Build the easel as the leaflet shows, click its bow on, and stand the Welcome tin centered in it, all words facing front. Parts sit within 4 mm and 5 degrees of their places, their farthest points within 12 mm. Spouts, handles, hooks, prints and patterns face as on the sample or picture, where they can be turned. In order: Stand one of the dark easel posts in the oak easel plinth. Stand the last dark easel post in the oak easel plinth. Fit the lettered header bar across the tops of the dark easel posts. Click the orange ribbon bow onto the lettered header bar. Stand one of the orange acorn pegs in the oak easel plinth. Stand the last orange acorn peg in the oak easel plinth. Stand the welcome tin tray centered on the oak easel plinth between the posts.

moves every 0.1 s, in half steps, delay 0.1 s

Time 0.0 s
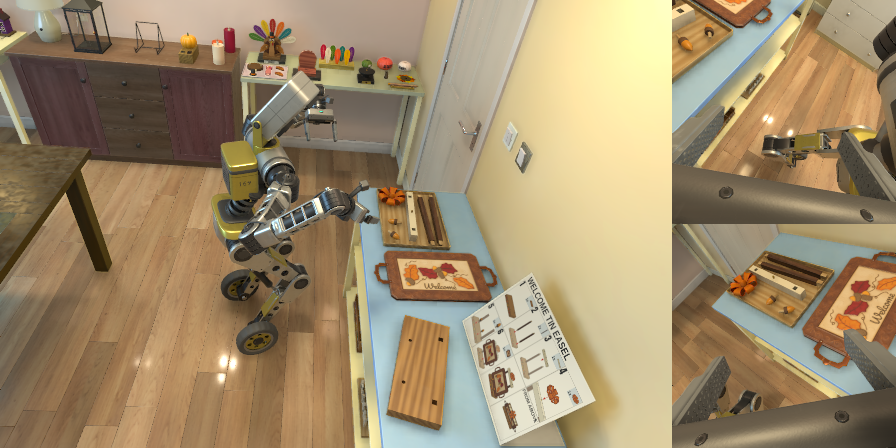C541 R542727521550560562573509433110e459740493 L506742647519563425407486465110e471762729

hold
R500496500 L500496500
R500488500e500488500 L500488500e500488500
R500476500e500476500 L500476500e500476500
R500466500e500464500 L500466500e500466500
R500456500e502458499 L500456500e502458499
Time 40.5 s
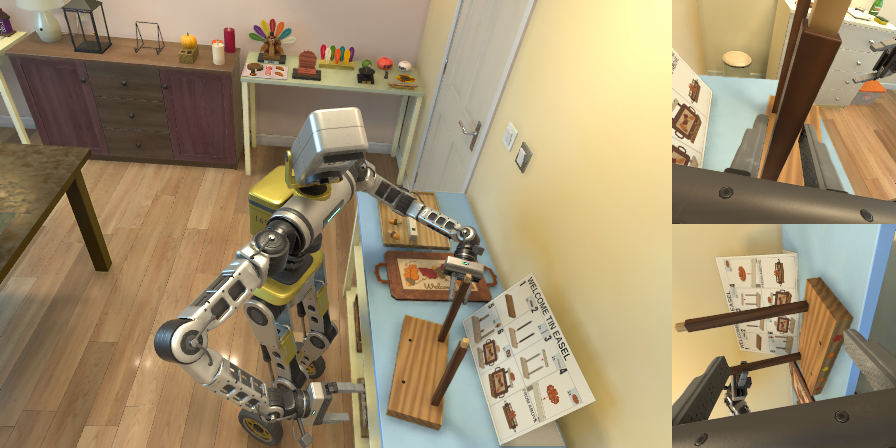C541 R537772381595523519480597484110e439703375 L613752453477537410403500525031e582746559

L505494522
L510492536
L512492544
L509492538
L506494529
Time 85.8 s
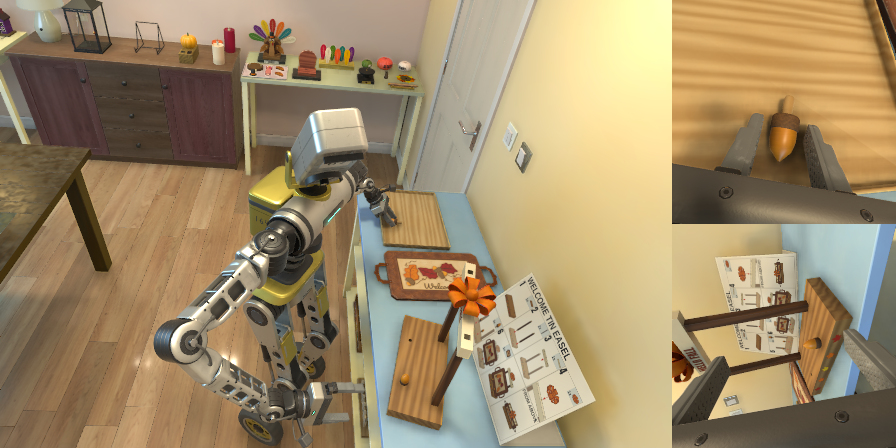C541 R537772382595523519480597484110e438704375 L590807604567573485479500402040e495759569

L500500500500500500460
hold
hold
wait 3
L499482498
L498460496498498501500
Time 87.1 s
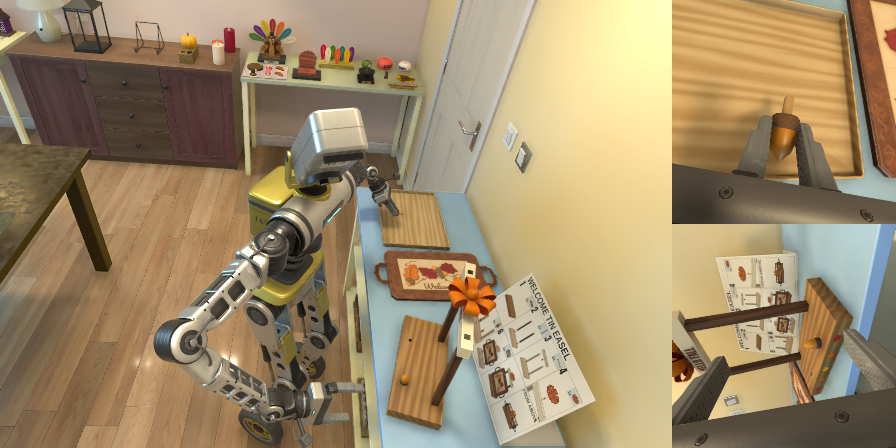C541 R537772382595523519480597484110e438704375 L588789599561578483486490402024e491754574

L501416443477484526500
L509424436477484526500
L517430430476482524500
L523438420476480524500
L525448414477480526500
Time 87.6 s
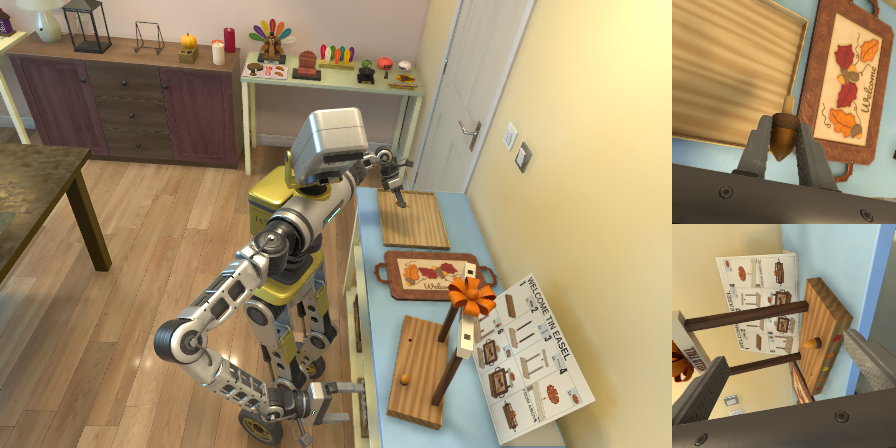C541 R537772382595523519480597484110e438704375 L590765580544586474509466406024e503748589

L526458407477482526500
L527464402477480526500
L525474397480480526500
L520482392480480526500
L516490392479478525500
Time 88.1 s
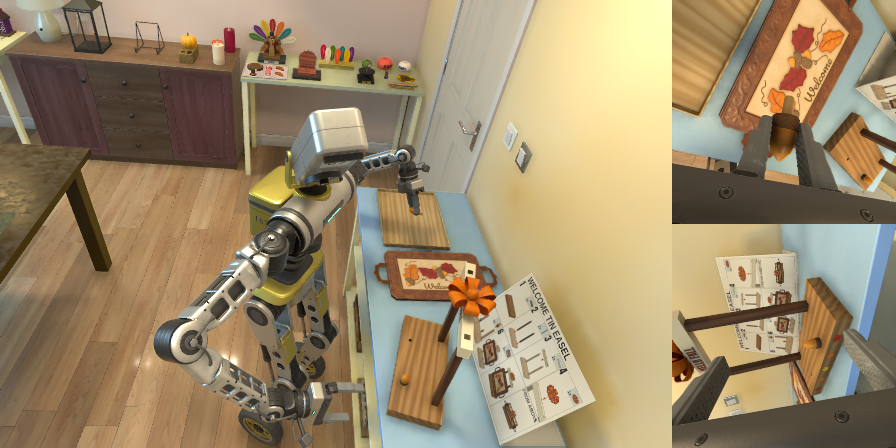C541 R537772382595523519480597484110e438704375 L597755554528589463535455418024e527744598

L512496390479478525500
L508502387480480526500
L504508387480480526500
L499514387480478526500
L496518389482478525500
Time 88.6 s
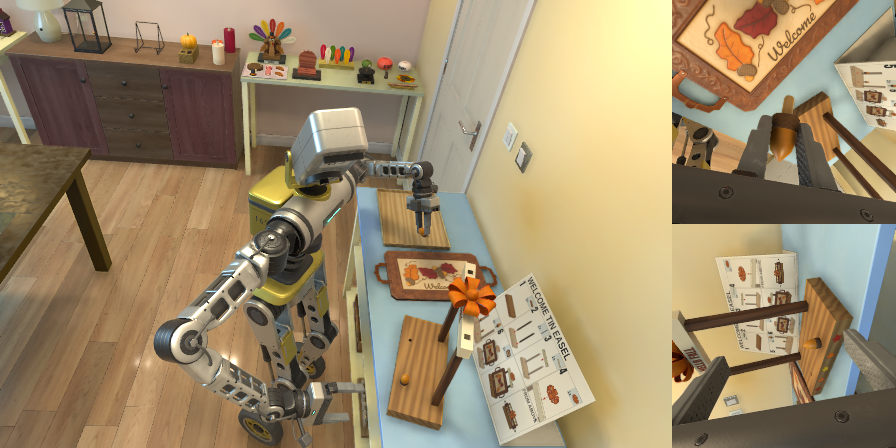C541 R537772382595523519480597484110e438704375 L599756524514587452561454435024e549737599

L492520391483478527500
L491524392481478528500e561520457
L489528393481478528500e544554438
L486532392483478527500e530570423
L483534394484478526500
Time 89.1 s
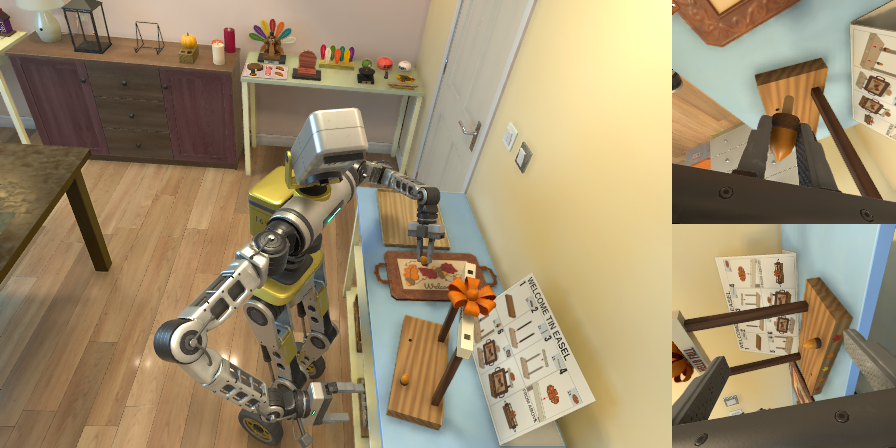C541 R537772382595523519480597484110e438704375 L596762495503581441583465456024e564744586

L481536395483478527500
L480538398483478527500
L480542402484478526500
L479544405485478528500
L481546408485478528500
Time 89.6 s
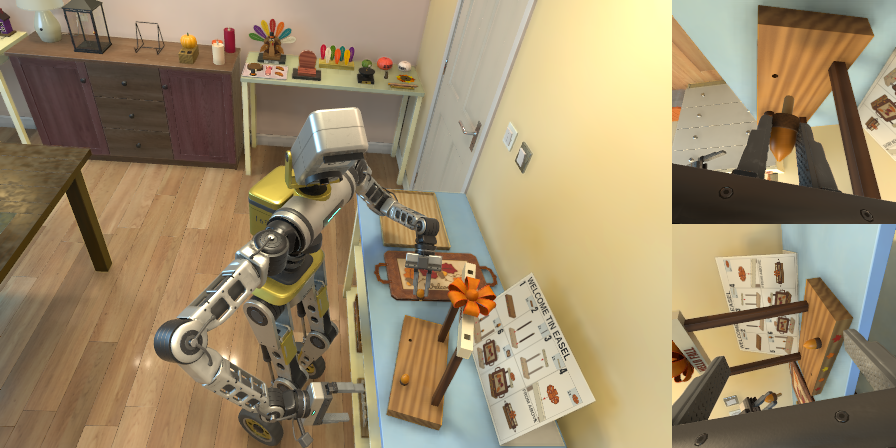C541 R537772382595523519480597484110e438704375 L591773468496572431596484478024e562761565

L483550421488482524500
L487556437491486518500
L491552462494490510500
L496542484
L499524498
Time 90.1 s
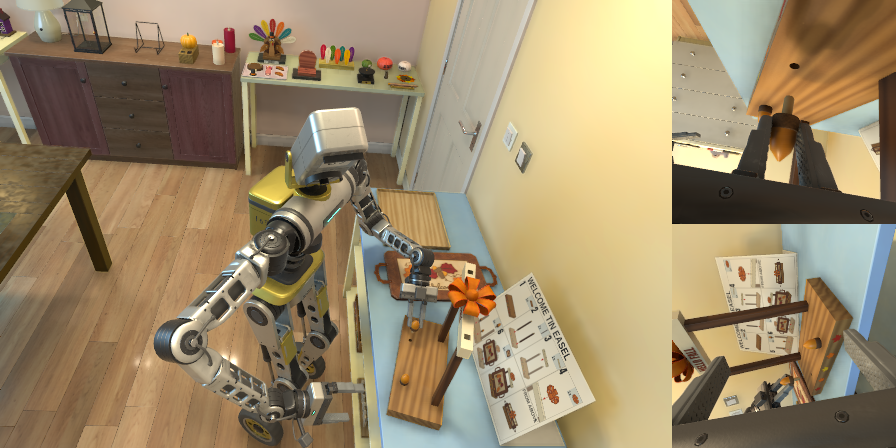C541 R537772381595523519480597484110e438704375 L587786452494565425600500492024e556767554

L500506500500500500500
hold
hold
hold
L503514501
L504528500
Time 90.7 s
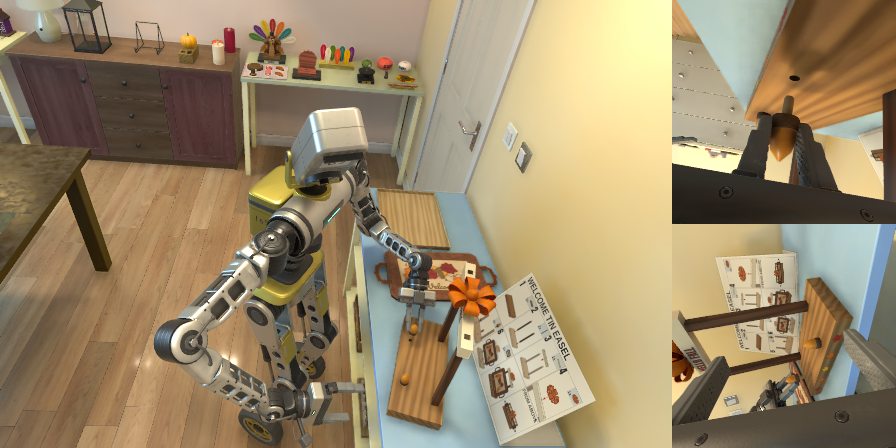C541 R537772382595523519480597484110e438704375 L587789451494565424600500492024e554768554

L502532499
L500530500
L500526500
L501522502
L501518502
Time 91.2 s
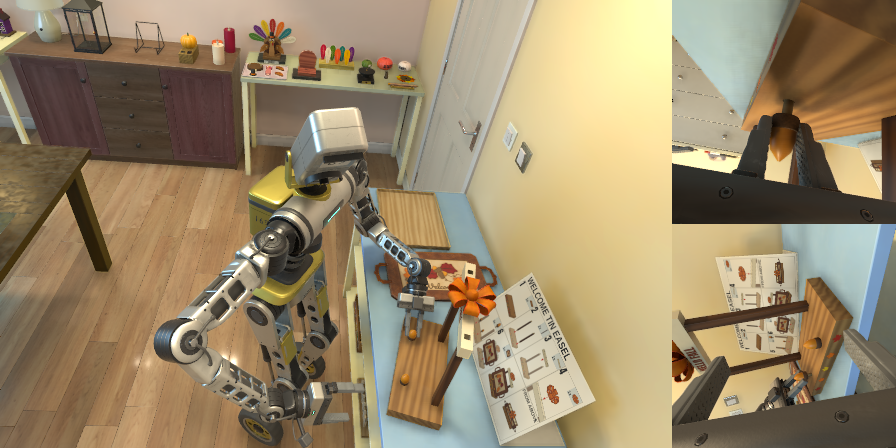C541 R537771382595523519480597484110e438703375 L587796451494565424600500492024e553768554

hold
hold
hold
L500514500
L500520500
L501524502
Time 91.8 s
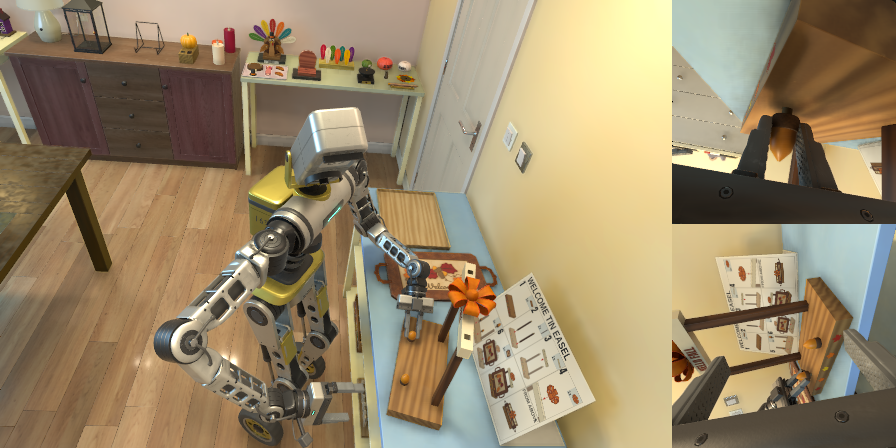C541 R537772382595523519480597484110e438704375 L587798451494564424600500492024e552769554

L501522502
L501518502
hold
hold
L501512502503500501500
L501506502500500500516
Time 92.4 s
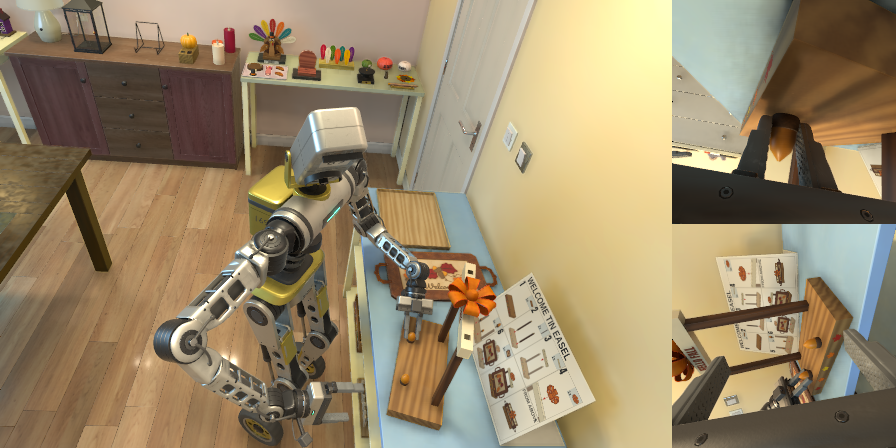C541 R537772382595523519480597484110e438704375 L588799451494564423600499492024e552769554

L501504502
hold
hold
R500500500500498500496 L500496500
R499500503497496504500 L501486502
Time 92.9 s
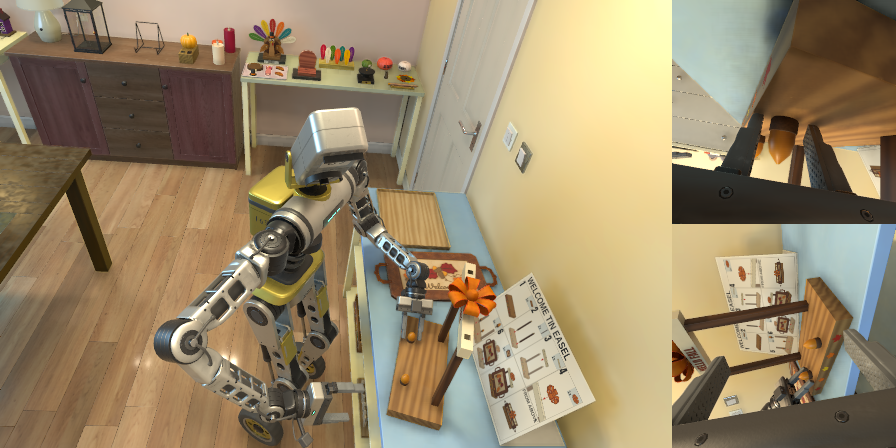C541 R537772382595523520480597484106e438704375 L588799451494564423600499492040e552769554

R498500505492494506491 L501474506
R496498509484490513500e486488507 L500458513e503498505
R495500512480486517489e484484508 L499448516502504499500e519490515
R493500513477486521500e485484510 L494458514505512497500e533484515
R495498512475484522489 L489472513509518495500
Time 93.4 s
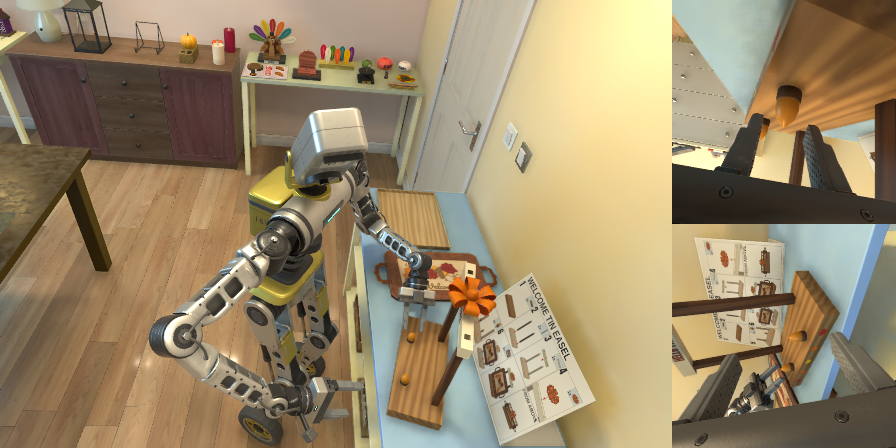C541 R536771384589539524470590467086e435701377 L587789455492565425599498488040e556767557

R495500512475484522500 L486484512512520496500
R497500511474482520489 L486492512513520495500
R501500511476482519500 L485494510512522493500
R506500511475482518488 L487494509511522494500
R510502511477480517500 L488494511512520496500
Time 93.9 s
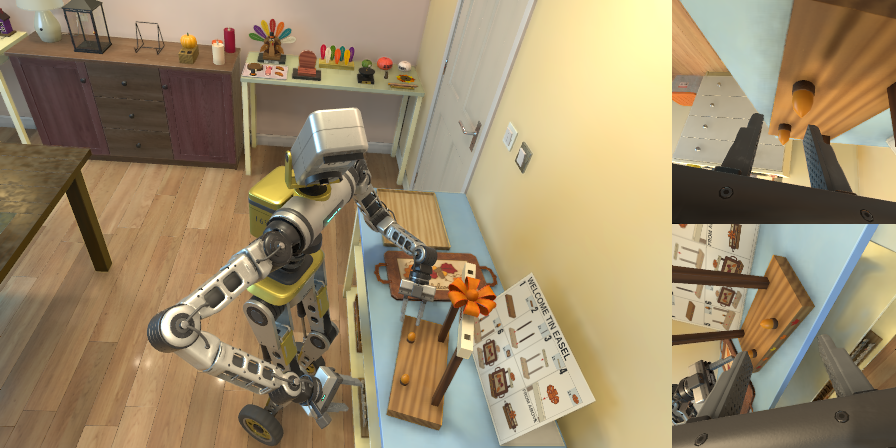C541 R536771387575560526462572442052e437695376 L583786458482574435595496469040e563763556

R514504513477478517490 L486496512512520496500
R517506516476476515500 L488494511511520494500
R524506515475476513496 L488494511512520493500
R526508511477478512500 L488494511512520493500
R527508508479480511500 L488494511512520496500
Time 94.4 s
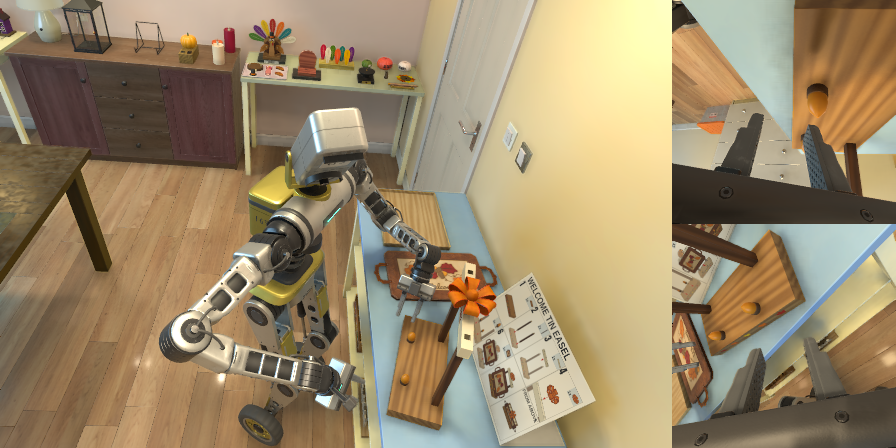C541 R541773391560575526469553421038e443699372 L580785461475582448587495451040e569760554

R525506505481484508500 L491494509508516498500
R520506503487488505500 L494496505505512497500
R511504503493494504500 L496500505504506498500
L498500501
hold
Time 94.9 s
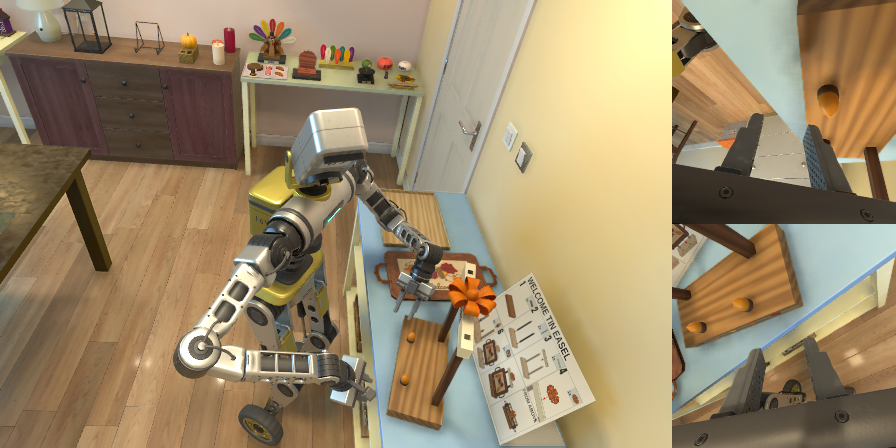C541 R545774392554581523474542413038e447708371 L578784462472585455582497443040e571759552

hold
B500500502
B498500508
B496500518
B493500529
B491500539
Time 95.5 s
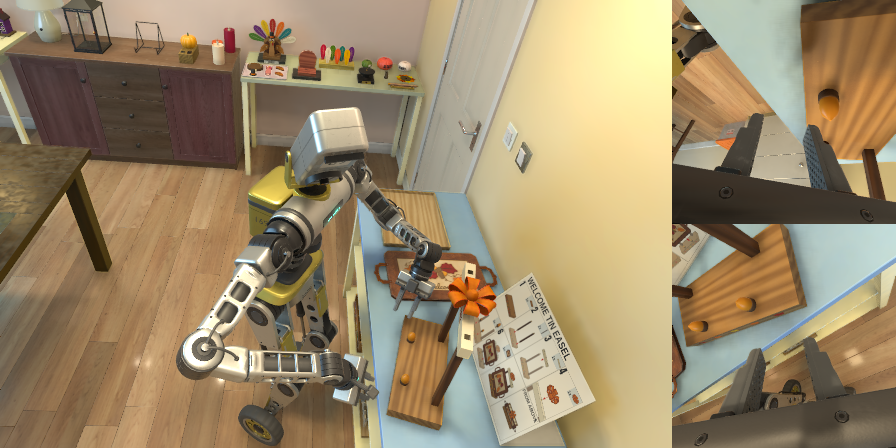C541 R548774395554581525477543412038e452708369 L578784466474585453584497446040e567759557

R501500502 L501500502 B489499548
B487499556
B485499563
B484499569
B483499574
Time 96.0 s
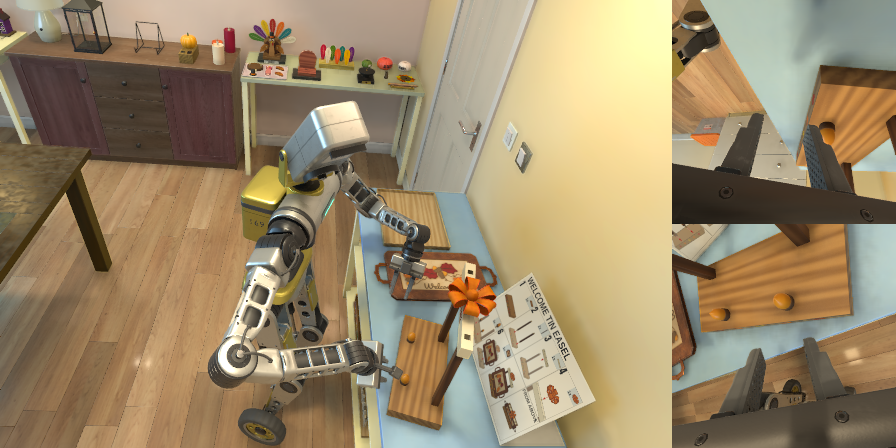C541 R561774412547581536495543410038e474708367 L576784487484584449593497465040e544759575

L500500500 B483499577
R501500502 B482499578
B482499578
B482499577
B483498575
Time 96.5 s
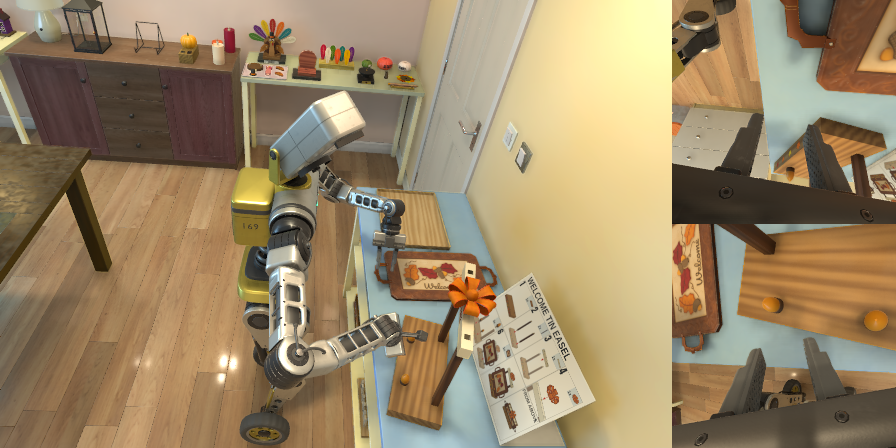C541 R573774439535581548522543412038e503708371 L565784516499584446600496493040e509759591

L500500500 B484498570
B485499564
B487500557
R499498498 B489500550
R501500497 B491500541
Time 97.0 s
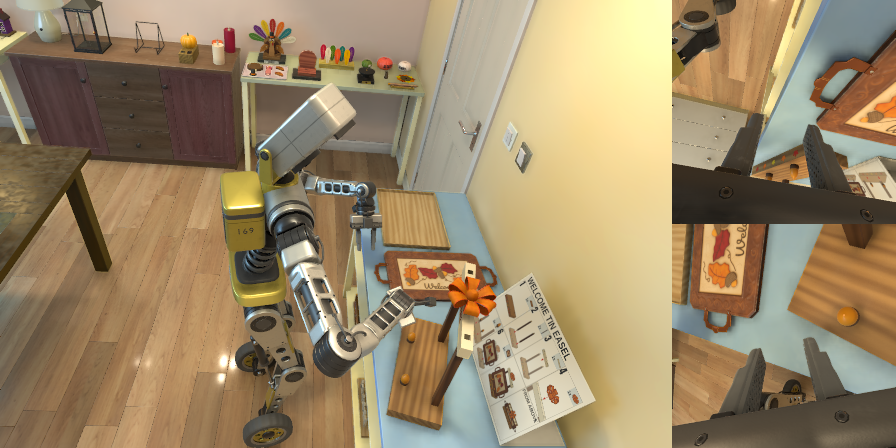C541 R576774462523581554541542419038e521708378 L551784535512584448599496516040e483759595

B493499531
L501500497 B495499520
B498500510
R499500498
hold
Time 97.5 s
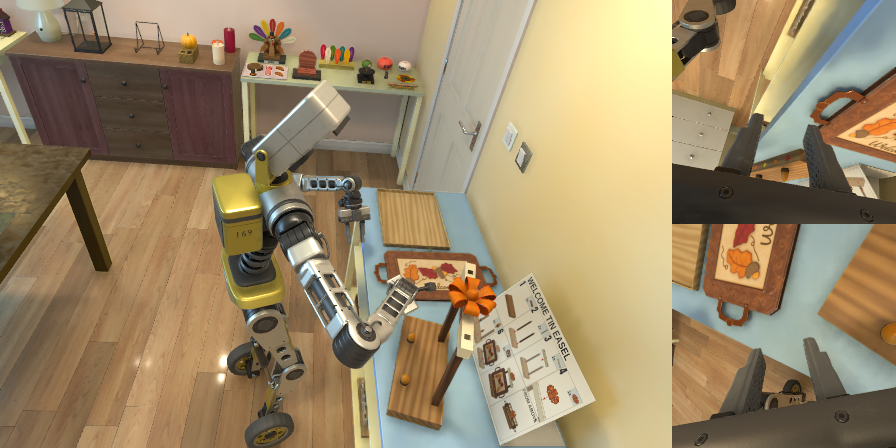C541 R576774472517581557550543424038e530708383 L544784542517584449596496526040e470759595

hold
hold
hold
L516506496503504501500
L534512491505510502500
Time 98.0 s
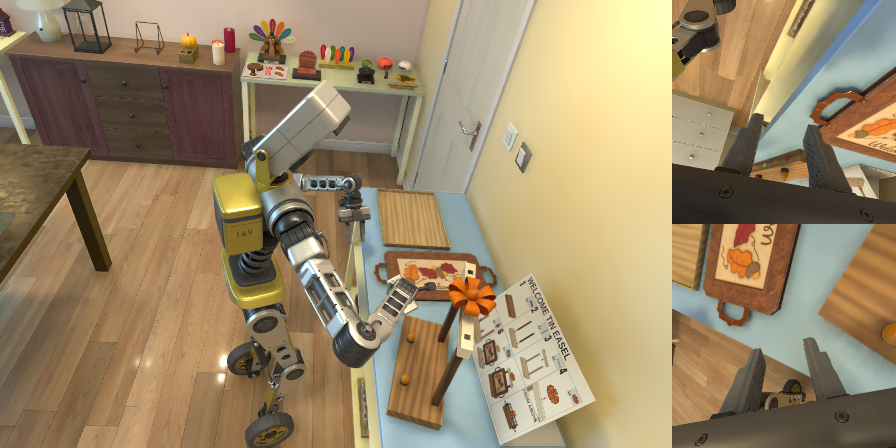C541 R576774472517581557550543424038e530707383 L545784542516585450597496525040e472759595

L558520485507516505500
L574528481510520506500
L576536478512522505500
L568542475509518504500
L543540479505512502500
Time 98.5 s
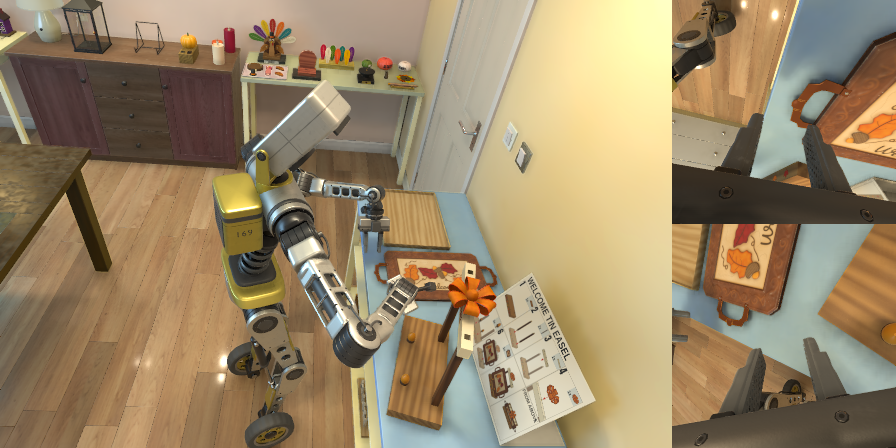C541 R576774472517581557549543424038e530707383 L563792537503589455600500508040e494754585

L518532484
L504518491502500499500
L501508497
hold
L500500500
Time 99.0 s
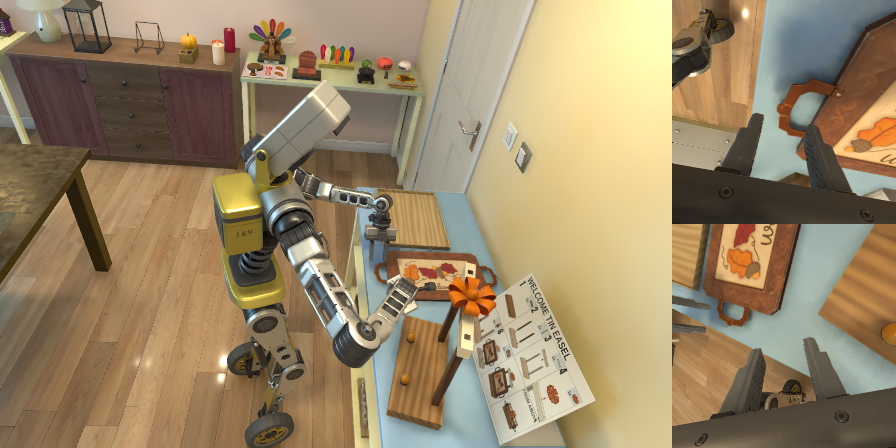C541 R576774472517581557549543424038e530707383 L565797535502590456600500506040e496754582

L499502498
L501514493
L501530486
L501544481
L501548477
L501540481
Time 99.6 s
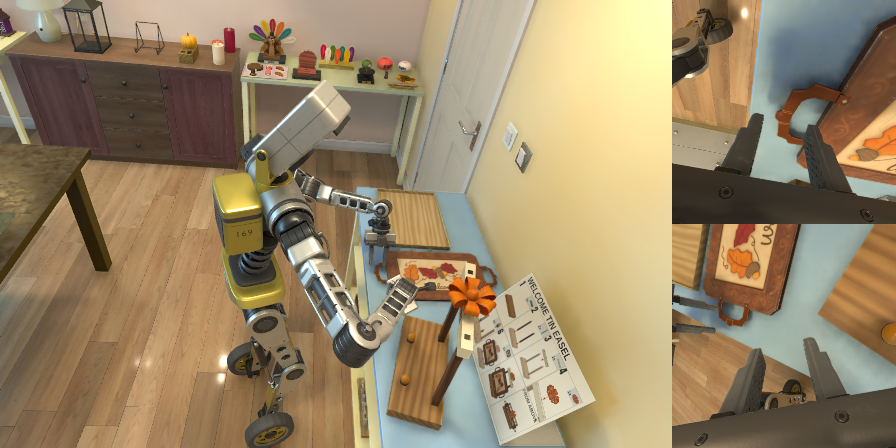C541 R576774472517581557549543424038e530707383 L566804531502590456600500506040e496756578

L500526487
L499512494
L499504498
hold
L500500500500500500460
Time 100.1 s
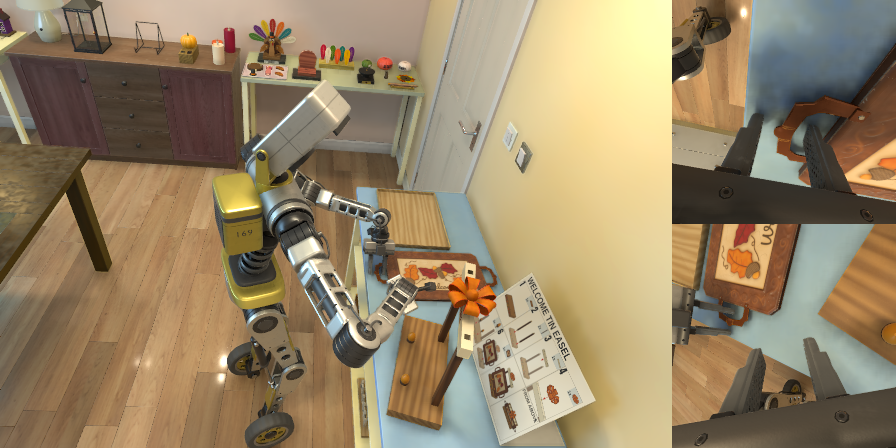C541 R576774472517581557549543424038e530707383 L566809529502590456600500506040e496757576

hold
hold
hold
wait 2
R504502507499498498500 L489500488500496500500
R508506516496494497500 L477498474500492500500
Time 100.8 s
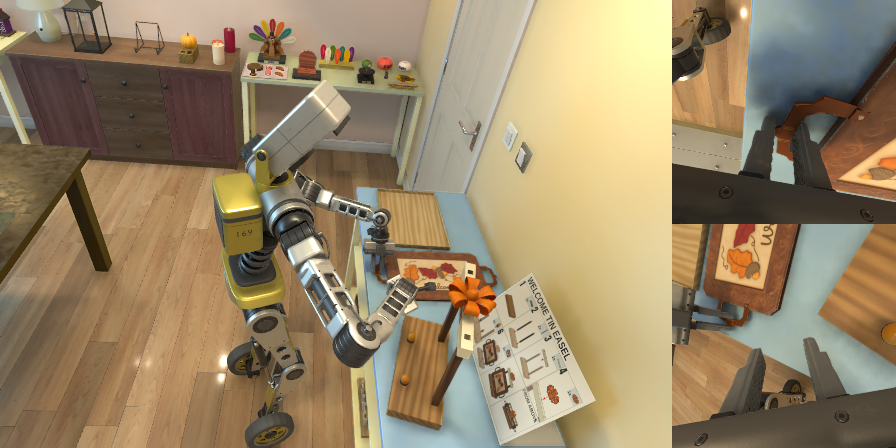C541 R576774472517581557550542424038e530708383 L566809528502590456600500506018e496757576

R515510528495490496500 L462498457500488500500
R520516537495488494500 L450498447499488498500
R523518544491484491500 L439500448497490499500
R526520550489482492500 L431500455498492501500
R532522553490480489500 L425500465
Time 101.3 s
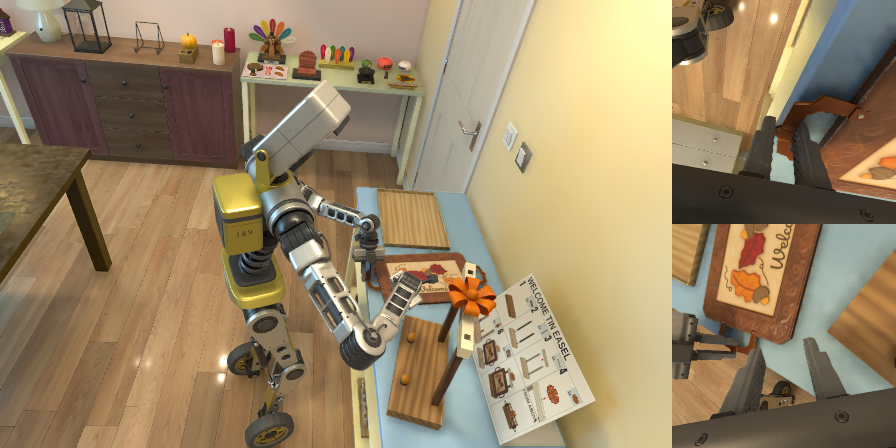C541 R581778482515583553561535428038e538724392 L553809517508590457599500517018e484764575

R534522552490480489500 L419500475
R534522548488480490500 L416500486498504501500
R536520547490480489500 L415500497500506500500
R538520543490480489500 L415500511500512500500
R541520539490480489500 L419500527498516501500
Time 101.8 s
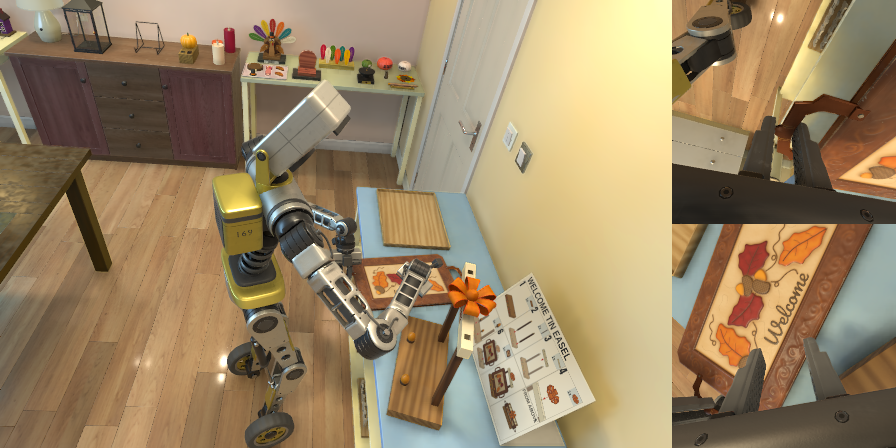C541 R591784495513587548576522439038e548735408 L531809512507590457599499516018e468767581

R544518536490480489500 L428502544501520502500
R548518531488480490500 L438502558501522502500
R552516527488480490500 L450502569501524502500
R556516520490480489500 L464502578501524502500
R557518518490482489500 L477502585501524502500
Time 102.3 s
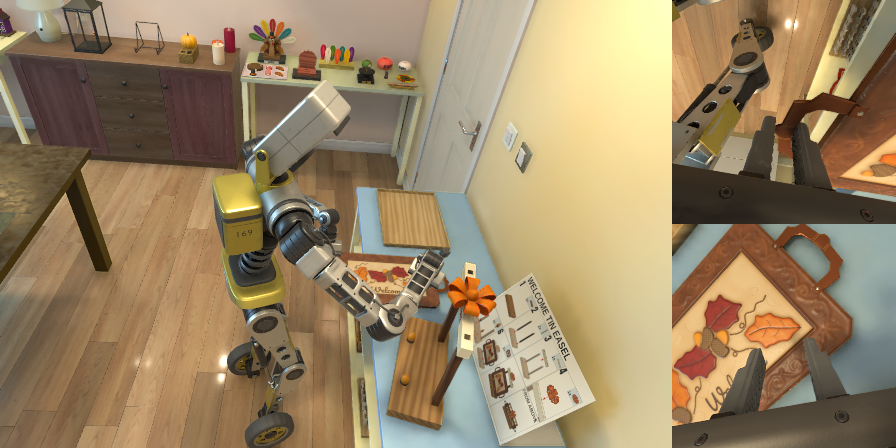C541 R604789504512590541588509454038e555737424 L514809526497590456600499493018e457760596

R557520518491482491500 L488502588501524502500
R549522515494486492500 L496502588500522500500
R540524511495490494500 L500502581502522499500
R526522507 L500500565502516499500
R514516504 L502500546502510499500
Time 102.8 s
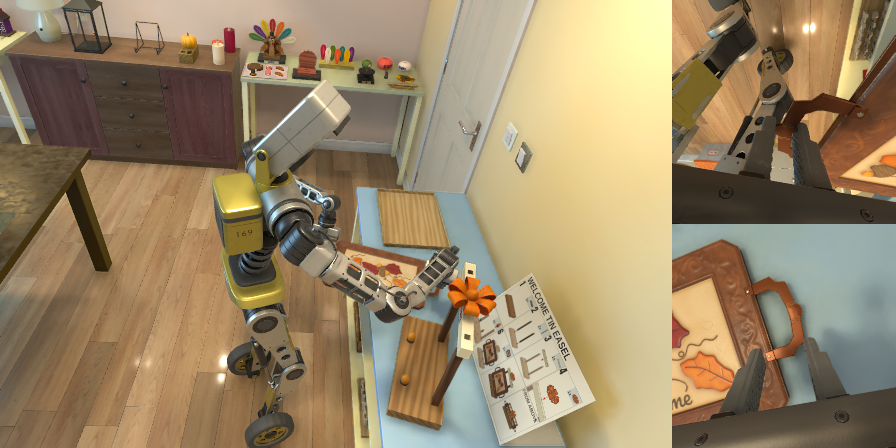C541 R617795508513592537594500466038e559736437 L511809548486589457595500469018e455751606

R505510502 L501500524502504499500
L503500510
R500500500
hold
R501502502
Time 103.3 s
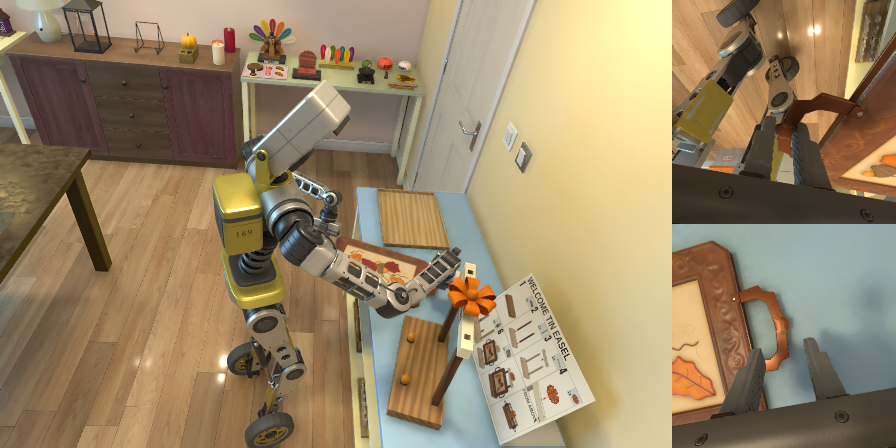C541 R618797508513592537594500466038e559737438 L511809552484590458594500465018e455750607

R503514510500498500500
R506528520
R509542527500498500500
R511548530499496498500
R509540522
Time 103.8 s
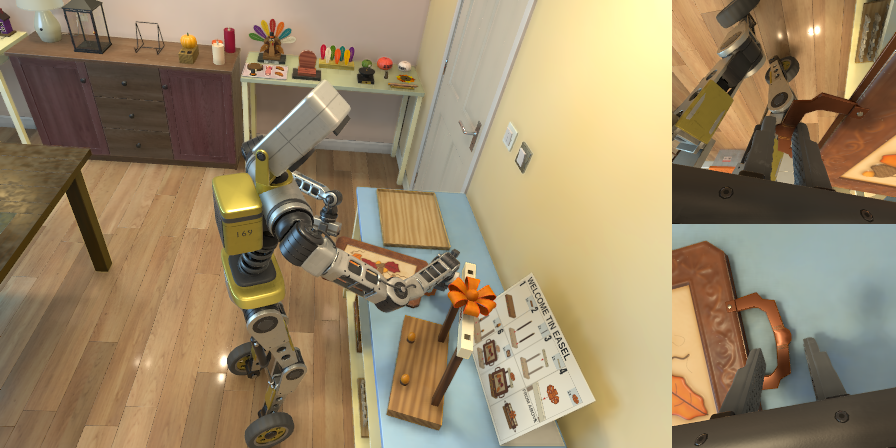C541 R620805514512592537595500468038e559739448 L511809552484590458594500465018e455750607

R507528512
R503514505
hold
hold
R500500500500500500462
hold
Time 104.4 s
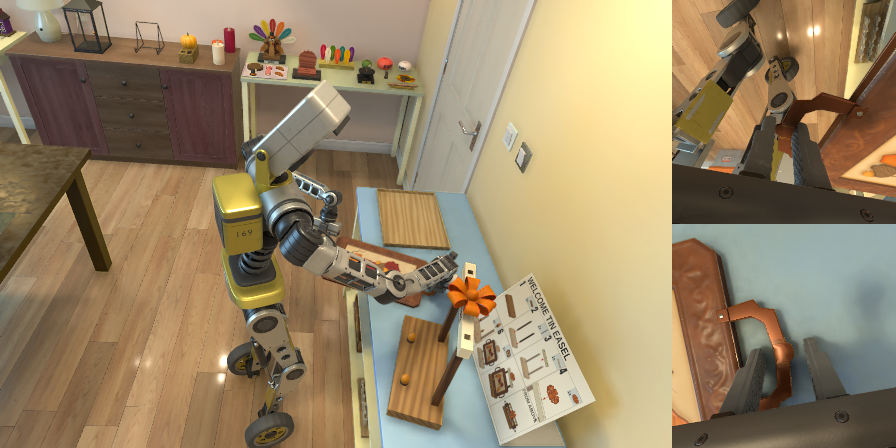C541 R620809515513592537595499468038e559739452 L511809552484590458594500465018e455750607

hold
R500500500500500500500
hold
hold
L500500500500498500510
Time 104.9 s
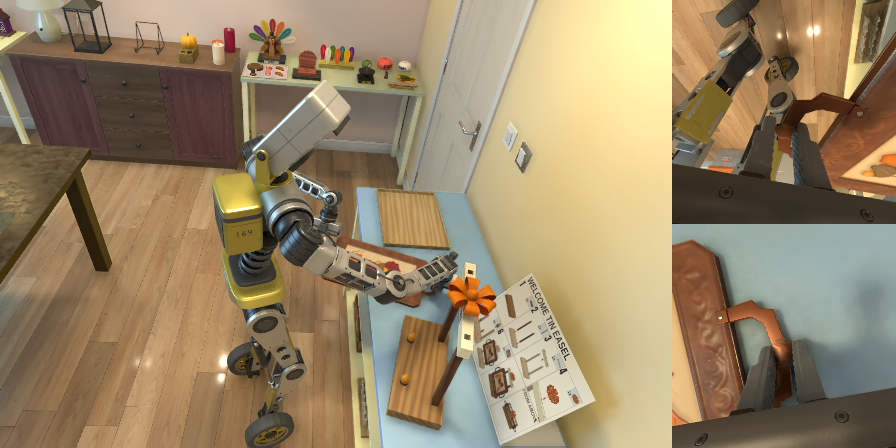C541 R621809516513592537594500467018e559739452 L511809552485590458594500465018e455750607

hold
hold
hold
R500500500 L499504498
L499508498500496500500
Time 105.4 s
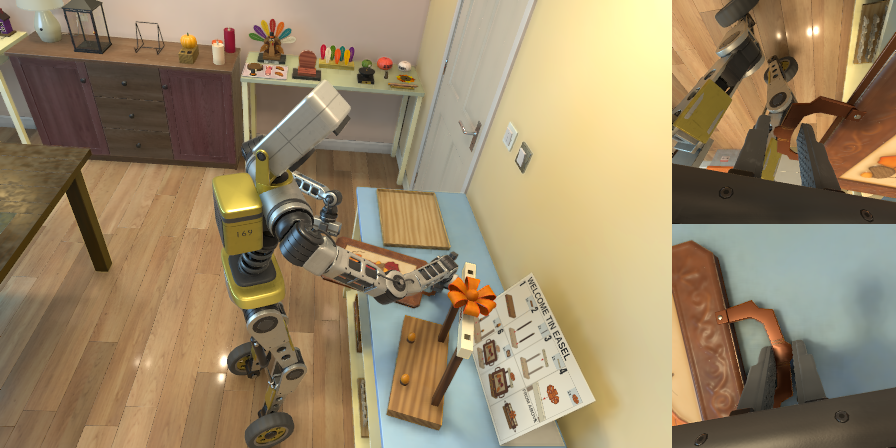C541 R621809515513592537594500467018e559739452 L511809552485590458594500466028e455750607

L498508496500496500473
L499504498
hold
hold
hold
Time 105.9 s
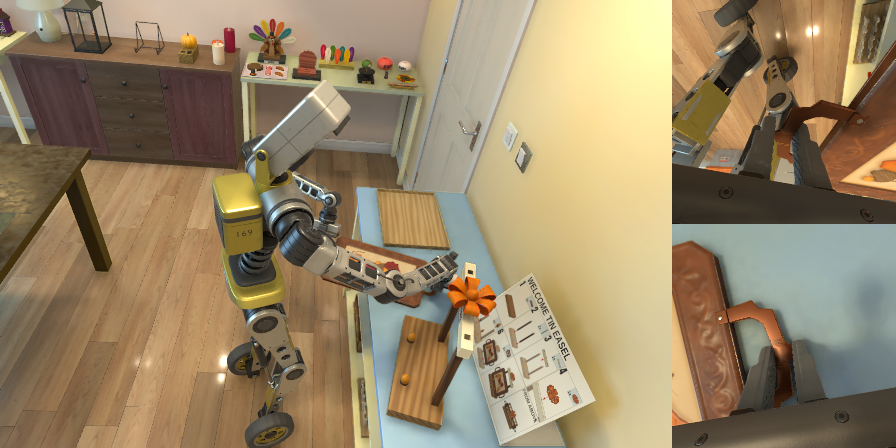C541 R621809516513592537594500467018e559739452 L511810552485590458594500466018e455751607

hold
R494488505505498497500 L494488510508494498500
R488474515513496495500 L489474517513494495500
R484458524521498493500 L484458526521494493500
R483450527525498491500 L485448533525494491500
R484442526528498490500 L488440538528496490500
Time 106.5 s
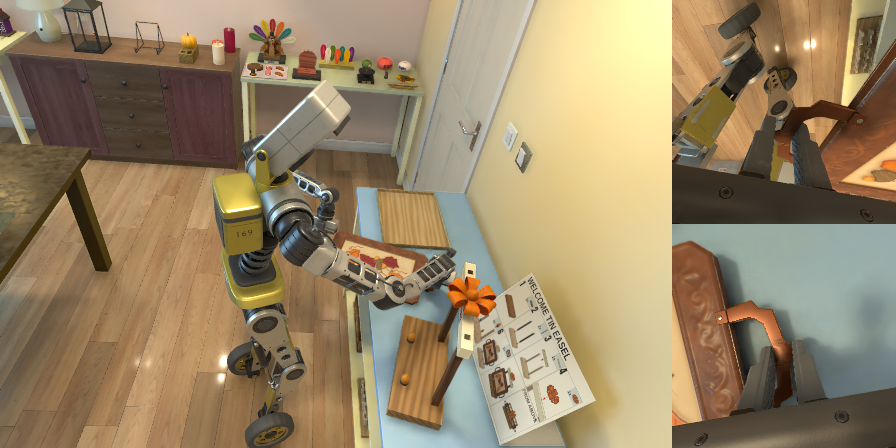C541 R618803520516587547594500467018e558741444 L508804556489595469594500466018e452746611

R488436524533500489500 L495436541532498488500
R494436519534502487500 L503434544534500487500
R500436513534504487500 L512436544533502485500
R505440506534506487500 L521440543531504486500
R508444498531508486500 L527442542531508486500e531480511
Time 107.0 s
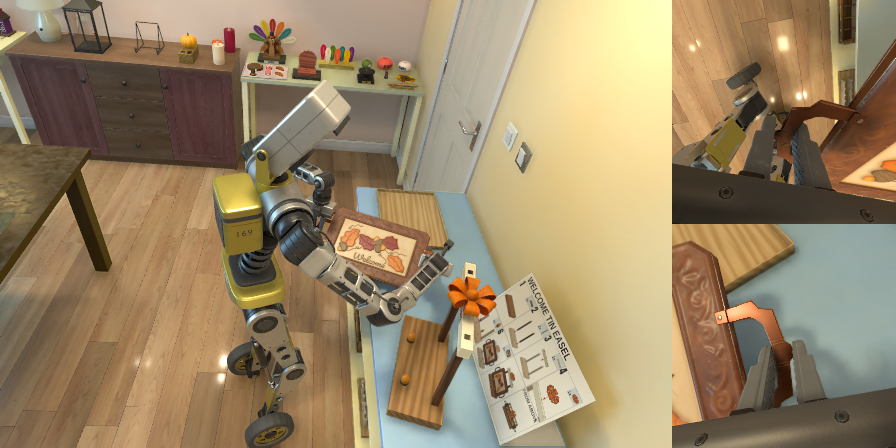C541 R616787526527567569593501463018e553744432 L508787567498600500592502462018e456740615

R509448491530510484500 L532448540530510484500e536466517
R509454482530512484500 L537454537527512483500e538458521
R507462471528514485500 L541462535526514484500e533460516
R503470462526516484500 L544470531525516482500e526468511
R491484448523520483500 L540482524522520482500e514480506
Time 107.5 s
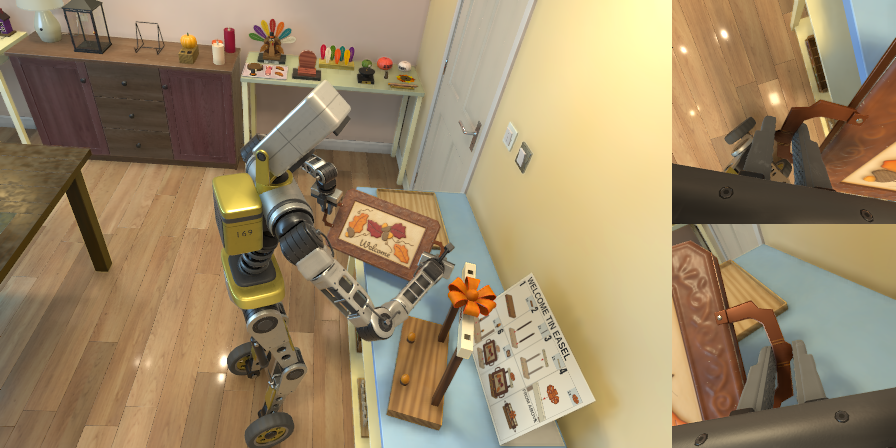C541 R619775521545541579587502450018e545748422 L518775577512596527586503449018e467731619

R477496435519522485500 L536494517518522484500e505492504
R464502424516522487500 L531502507515524485500
R454506416513524486500 L526506498510526485500
R447506413511524487500 L524506490509526486500
R446504411510522488500 L527504483505524488500
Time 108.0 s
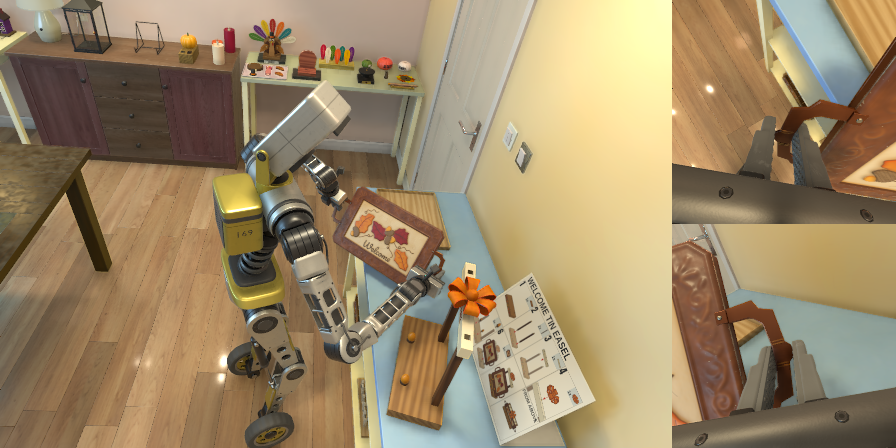C541 R611775501567522571572502431018e517762413 L526774580531588537572504430018e468731619

R450500409508522489500 L533500476503524489500
R450496409506524490500 L538494473503524489500
R452492408505524488500e385500500 L542490469505526488500
R453488407505526488500e394490501 L548486463504526486500
R455486406505526488500e408480492 L556482457502526487500
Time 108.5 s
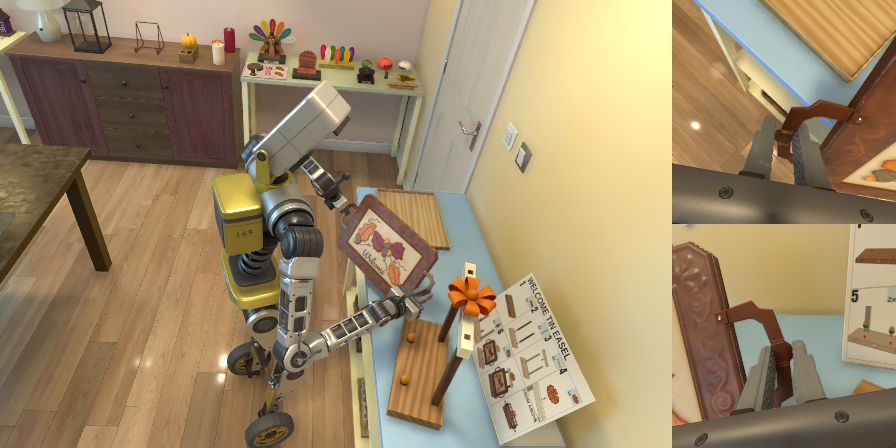C541 R599774477583512555555502416018e491765412 L535774574545583533554504416018e472732617

R457484405505526488500 L561480452502526487500
R459480404504526486500 L566478445501526486500
R460476403502526487500 L570476440500526487500
R463476404502526487500 L576474433500526487500
R467476407501526486500 L577472428499526485500e557496467
